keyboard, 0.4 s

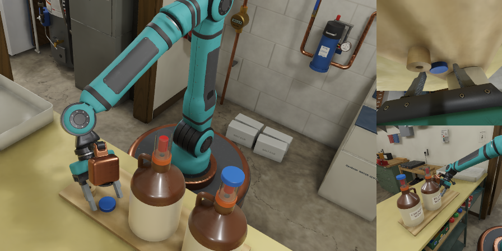R -114 760 615, 41 77 -49, 77 0 64, 66. Camera 1591, 8 61 78, 99 -14 0

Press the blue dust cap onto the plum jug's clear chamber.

> x27
